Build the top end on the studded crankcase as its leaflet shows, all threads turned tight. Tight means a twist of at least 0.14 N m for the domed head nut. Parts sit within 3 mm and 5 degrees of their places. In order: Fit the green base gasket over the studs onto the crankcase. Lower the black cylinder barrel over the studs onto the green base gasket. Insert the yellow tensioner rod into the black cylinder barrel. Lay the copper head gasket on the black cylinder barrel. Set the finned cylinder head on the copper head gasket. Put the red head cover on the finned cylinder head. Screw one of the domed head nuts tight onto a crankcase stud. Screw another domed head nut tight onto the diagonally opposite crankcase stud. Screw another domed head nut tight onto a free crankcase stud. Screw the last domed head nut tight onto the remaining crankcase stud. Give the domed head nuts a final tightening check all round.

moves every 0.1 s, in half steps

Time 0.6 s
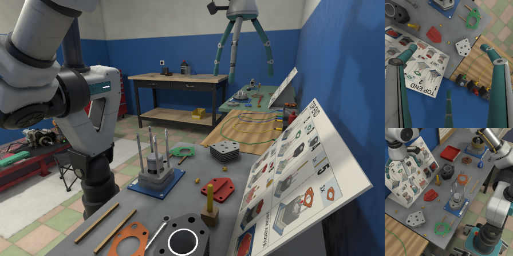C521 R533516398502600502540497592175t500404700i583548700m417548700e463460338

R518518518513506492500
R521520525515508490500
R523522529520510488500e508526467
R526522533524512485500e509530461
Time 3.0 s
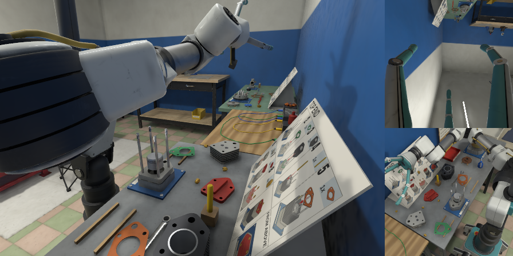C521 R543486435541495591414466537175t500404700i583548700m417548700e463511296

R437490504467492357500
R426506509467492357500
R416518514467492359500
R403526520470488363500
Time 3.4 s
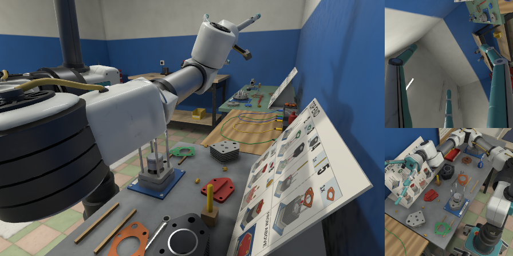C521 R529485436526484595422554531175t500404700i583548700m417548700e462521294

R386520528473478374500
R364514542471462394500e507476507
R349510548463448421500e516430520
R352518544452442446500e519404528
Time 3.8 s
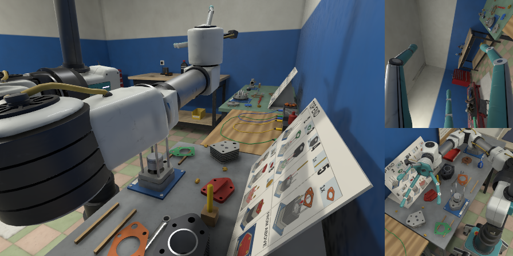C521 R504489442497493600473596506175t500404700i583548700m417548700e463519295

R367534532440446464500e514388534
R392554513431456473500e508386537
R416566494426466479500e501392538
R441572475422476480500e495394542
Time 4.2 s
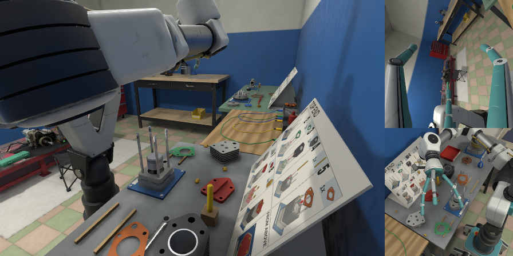C521 R482498445473529592495595469175t500404700i583548700m417548700e465499301

R463570459422484480500e491402541
R482562447422492480500e485406538
R498554437424500481500e485416540
R510542431428508481500e481422538
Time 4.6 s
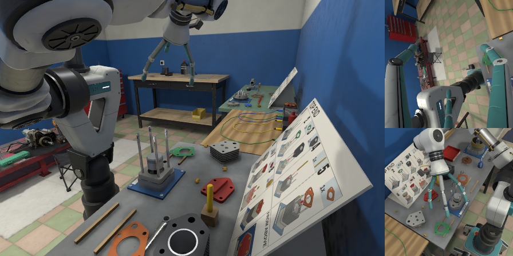C521 R476514435471571565509569428175t500404700i583548700m417548700e463482309

R519528430434512482500e480430536
R520516432440514483500e478436534
R522504436446516483500e480444534
R521496440452518484500e480450532
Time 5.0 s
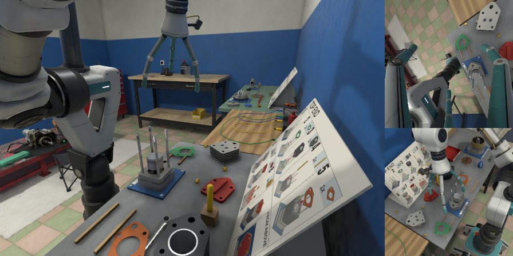C521 R481521417486595529507530405175t500404700i583548700m417548700e459470315

R520490448458518485500e481458526
R517488456465516486500e483466522
R515488463471514486500e486474516
R510488471477510489500e488480513
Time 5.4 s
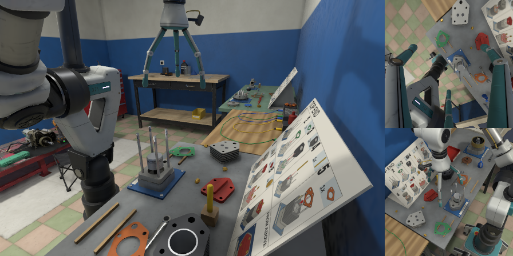C521 R485520407497600507499507400175t500404700i583548700m417548700e456463320

R506490481485508494500
R503492492490504497500
R500496498
hold
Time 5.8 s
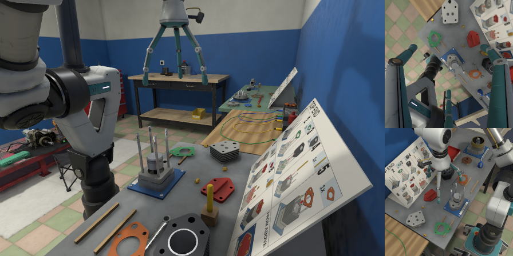C521 R487518403500600500495500400175t500404700i583548700m417548700e455460322

hold
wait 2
R497498506
hold
R499498506
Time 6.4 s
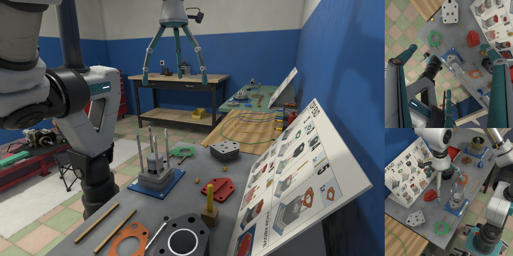C521 R486518403500600500495500400175t500404700i583548700m417548700e455460322

R499498506
hold
hold
R499518512t500501500i499500500m501500500
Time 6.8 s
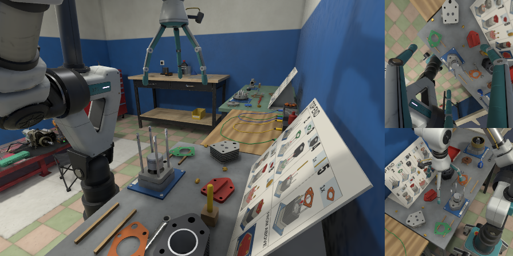C521 R487518404500600500495500400175t500404700i583548700m417548700e455460322

R499542524500498500500t500507500i494497500m506497500
R503574539500496500500t500512500i490494500m510494500
R504596549500494500500t500511500i490494500m510494500
R503610555500492500500t500511500i491494500m509494500e547532530
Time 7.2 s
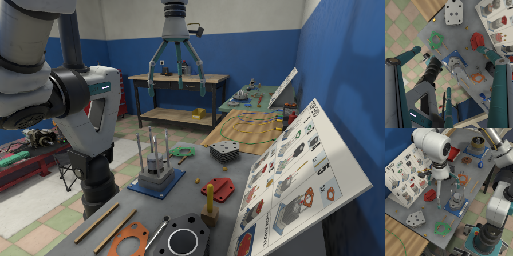C521 R487530409500600500498500400156t500415700i573542700m427542700e460464325

R503612557500492498500t500511500i490494500m510494500
R503614557500492498500t500511500i491495500m509495500
R503614555500492500500t500511500i490495500m510495500
R504616551500494500500t500511500i490495500m510495500
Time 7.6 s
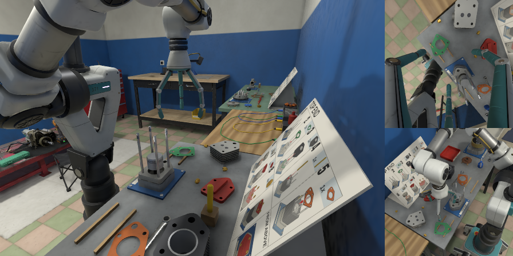C521 R488551419500600499503499400130t500429700i562536700m438536700e470470333

R502616549500494500500t500511500i490494500m510494500e545546542
R501618544500492498500t500511500i490494500m510494500e543548546
R501614540500492498500t500505500i494496500m506496500e539548543
R502594532t500523498i472484497m528484497
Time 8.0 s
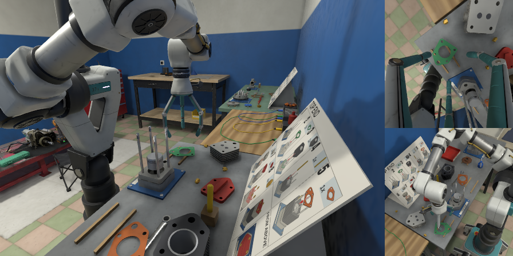C521 R489573427500600499507499400102t500442700i550529700m450529700e478479342

R501568524502496500500t500503500i498499500m502499500
R500536514t500515499i483490498m517490498
R499516508t500490501i512507501m488507501
Ri508505500m492505500
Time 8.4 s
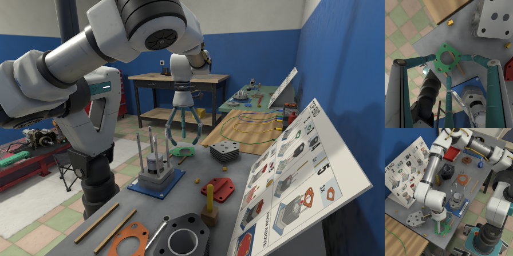C521 R489582430500600500509500400071t500455699i535520699m465520699e481484346

hold
hold
hold
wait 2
R498516502
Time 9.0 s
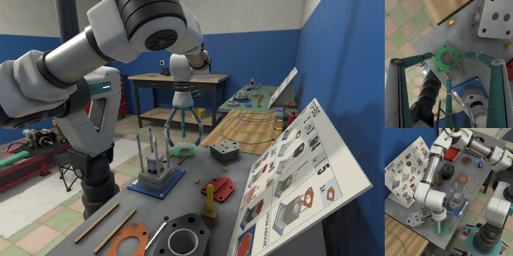C521 R489582430500600500509500400096t500445700i547528699m453528699e481484346

R498536500498500498500
R498546500
R500542502
R500532502
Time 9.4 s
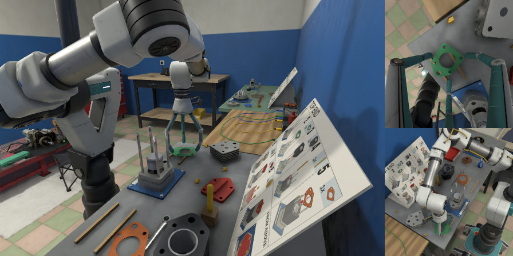C521 R489589430501600499509499400096t500445700i547528699m453528699e483487347

R500526502
R500516502
hold
hold
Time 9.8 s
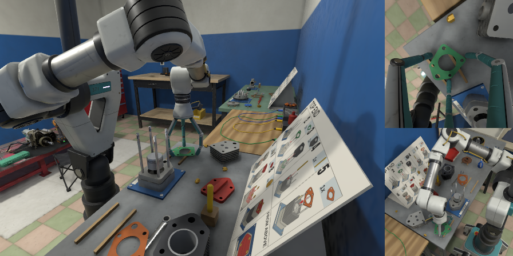C521 R489593430501600499509499400096t500445700i547528699m453528699e484489348

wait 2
Rt500502499i498498500m502498500
Rt500508500i493495500m507495500
Rt500501500i498498500m502498500
Rt500507499i490494499m510494499
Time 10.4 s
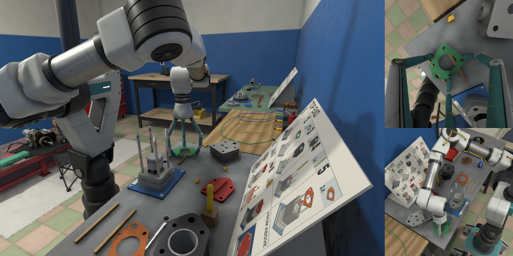C521 R489593430501600499509499400089t500449700i544525699m456525699e484489348

Rt500507499
Rt500508499i490495499m510494499
Rt500508500i491496500m510494500
Rt500507500i490495500m510495500
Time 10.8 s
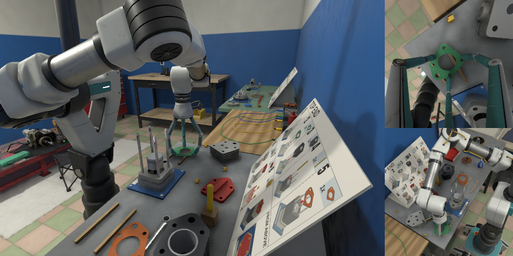C521 R489593430501600500509499400077t500456699i539522699m460522699e484488347

Rt500507500i488494499m512494499
Rt500508499i487493498m513493498
R498500502t500509499i485492498m515492498
R498490502t500510499i484492498m516491498
R498476502
R498464502m515492498
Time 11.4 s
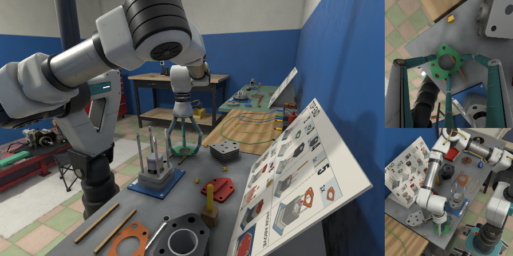C521 R489591430501600499509499400077t500456699i539522700m460522699e483488347

R498456500500502500500t500509499i486492498
R497450496500518500500i486493498m514493498e483468488
R495440491500538500500t500508499i487493498e476456483
R490420485500556500500e466444478
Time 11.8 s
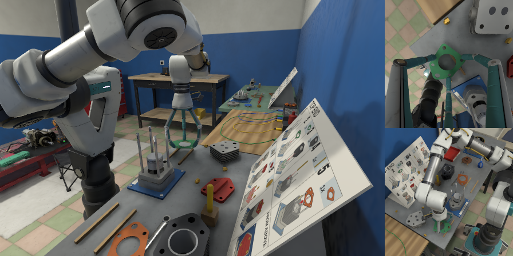C521 R489584429501600499503499400077t500456699i539522700m460522699e480482345

R486404480500568502500m513493498e457434475
R487392476500574502500e449430470
R485390476500578500500
R487390476500578500500
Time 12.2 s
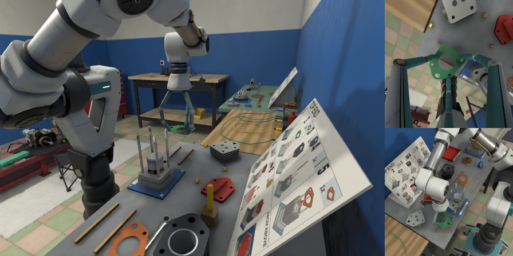C521 R486564424500600500455500411077t500456699i539522700m460522699e471469340

R485390474500578500500
R481402461500580502500
R472420446500584502500e421442452
R463452425500584502500
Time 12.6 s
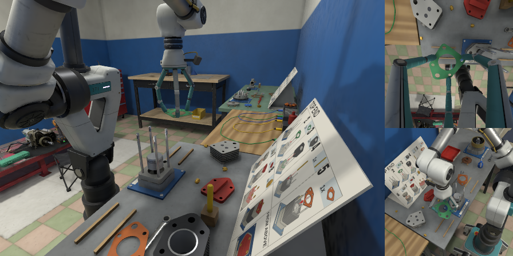C521 R483546417500600500417500444077t500456699i539522700m460522699e458457333

R454476412500580500500
R452492401498578500500
R450498399498578500500
R452498401500578500500e403488424
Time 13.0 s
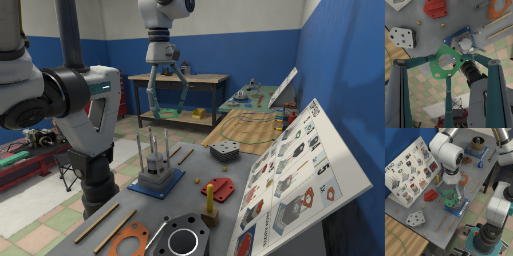C521 R475543399500600500400500492077t500456699i539522700m460522699e442452318

R453500408500574500500e411502423
R462508429500558502500e444518435
R475518455498540502500e473522454
R491516479498520502500
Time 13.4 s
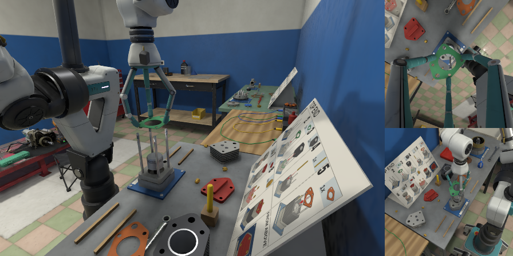C521 R468544386500600501404500528077t500456699i539522700m460522699e429453307

hold
hold
R498498504498500500500
hold
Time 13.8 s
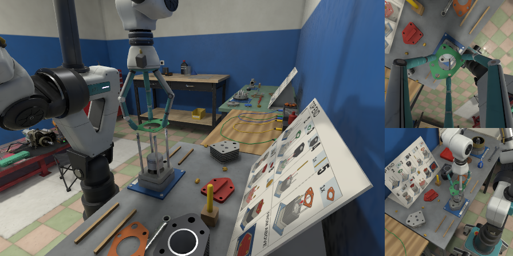C521 R467546384500600500406500534077t500456699i539522700m460522699e429454306

hold
R500504504500498502500
R499510506500496502500
R500512504
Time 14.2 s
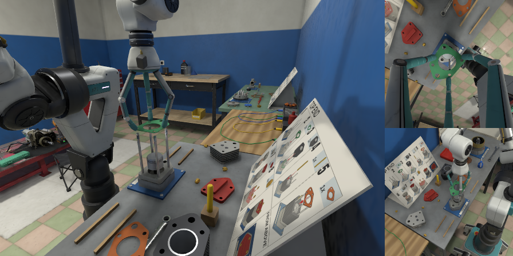C521 R467546384500600500406500533077t500456699i539522700m460522699e430454306

R500510504
R498508502
R500510504
R500512504
